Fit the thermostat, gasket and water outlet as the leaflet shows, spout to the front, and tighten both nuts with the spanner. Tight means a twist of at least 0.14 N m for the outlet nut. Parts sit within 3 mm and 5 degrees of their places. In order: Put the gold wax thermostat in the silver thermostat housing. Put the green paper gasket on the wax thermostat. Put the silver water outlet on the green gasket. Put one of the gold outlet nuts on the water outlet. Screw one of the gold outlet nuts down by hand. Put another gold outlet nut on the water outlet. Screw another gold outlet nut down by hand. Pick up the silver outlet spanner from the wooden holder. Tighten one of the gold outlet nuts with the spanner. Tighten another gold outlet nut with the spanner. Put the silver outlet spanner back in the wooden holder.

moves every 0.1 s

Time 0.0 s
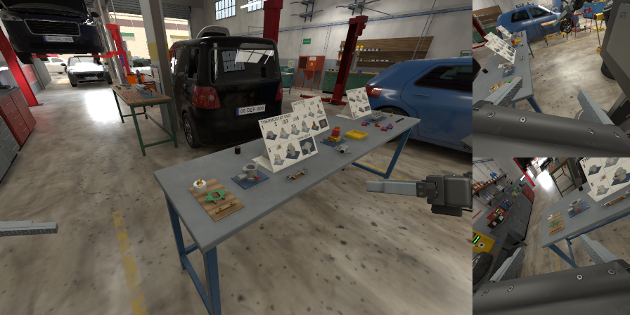C528 R574566332432538563574536557110e651541231 L430569287585536538524538411110e338573213 E487529

hold
B500500497
B500500490
B500500480
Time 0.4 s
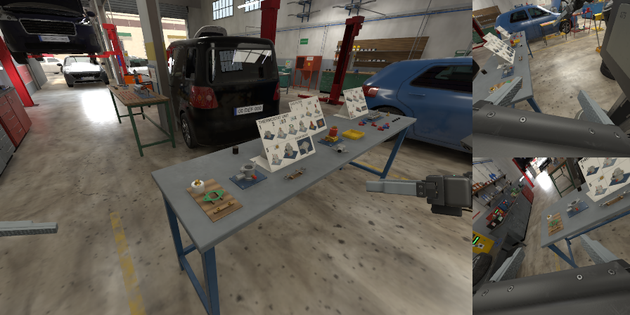C528 R574566332432538563574536557110e651541232 L430569287585536538524538411110e338573211 E487529

R501500500 B500500469
B500500459
R502500499 B500500450
L501500501 B500500443
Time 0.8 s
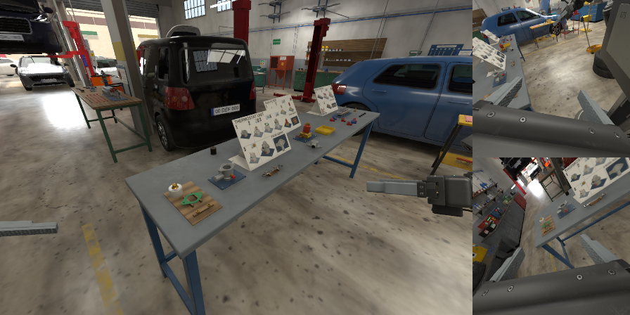C528 R574566332432538563574536557110e650540234 L430569287585536538524538411110e338573209 E487529

B500500436
B500500430
B500500424
B500500421
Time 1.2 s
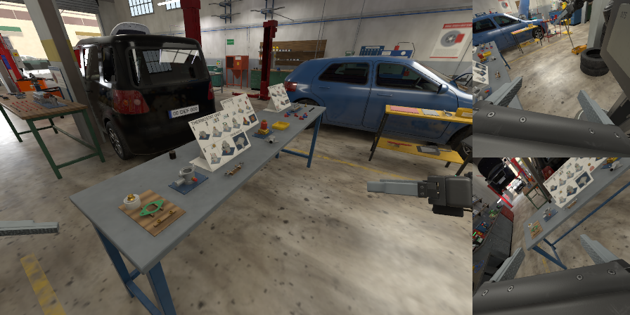C528 R574566332432538563574536557110e650540235 L430569287585536538524538411110e338574208 E487529

R501500499 B500500419
B500500419
B500500419
B500500420
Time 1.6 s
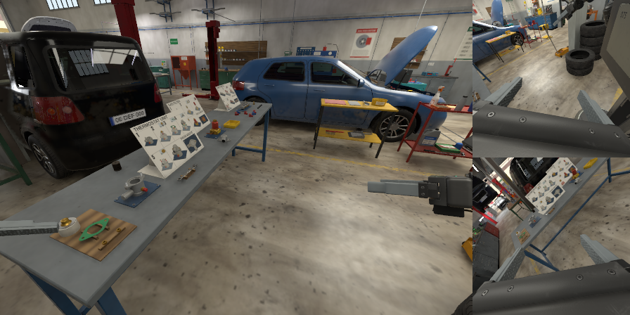C528 R575566332432538563574536557110e650540235 L430569287585536538524538411110e338574208 E487529

B500500424
B500500428
B500500434
B500500440
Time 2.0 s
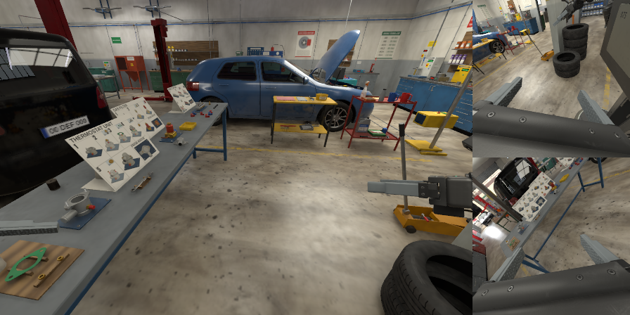C528 R574566332432538563574536557110e650540234 L430569287585536538524538411110e338574210 E487529

R499500500 B500500449
B500500457
R499500501 B500500466
B500500476
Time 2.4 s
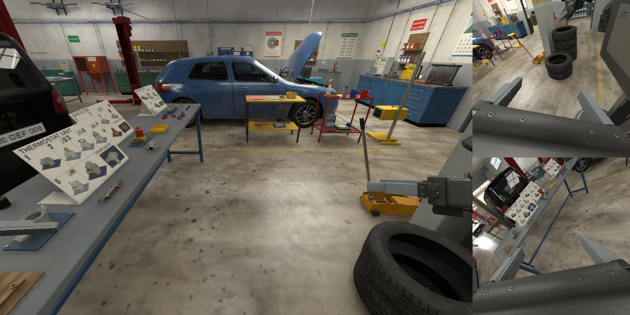C528 R574566332432538563574536557110e651540231 L430569287585536538524538411110e338574213 E487529

L499500499 B500500486
R498499500 B501500495
R498499500 B505500500
B513500501
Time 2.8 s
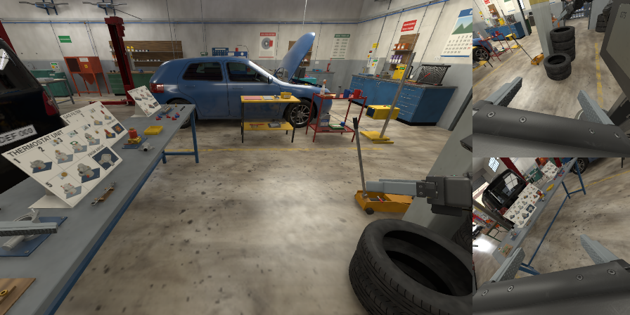C528 R574566332432538563574536557110e651541231 L430569287585536539524538411110e338574213 E487529

B521500501
B528500501
B535500500
B542500500
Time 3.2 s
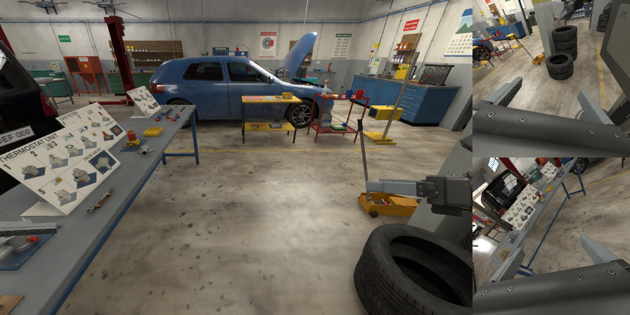C528 R574566332432538563574536557110e651541229 L430569287585536538524538411110e339573211 E487529

B548500500
B554500500
B559500500
B563500500
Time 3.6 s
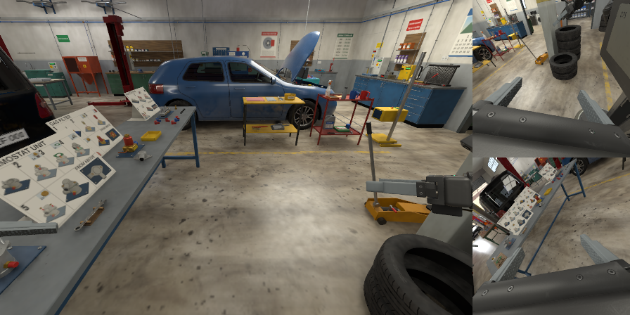C528 R574566332432538563574536557110e651540228 L430569287585536538524538411110e339573209 E487529

B566500500
B570500500
B571500500
B572500500
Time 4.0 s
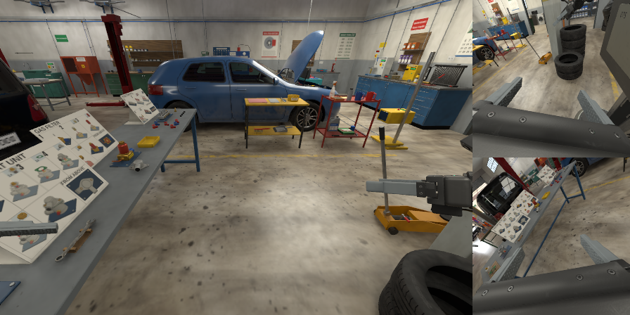C528 R574566332432538563574536557110e652540227 L430569287585536538524538411110e339573209 E487529

B572500500
B573500500
B571500500
B567500500
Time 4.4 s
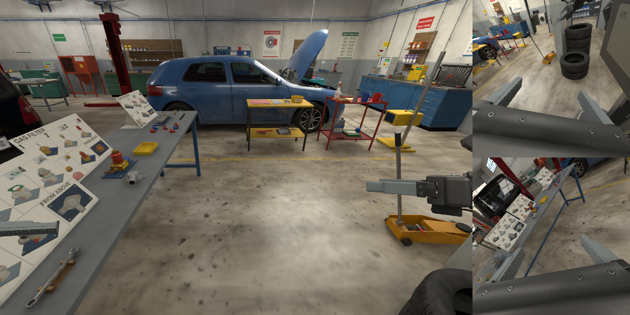C528 R574566332432538563574536557110e652540227 L430569287585536538524538411110e339573208 E487529

B565500500
B561500500
B556500500
B552500500
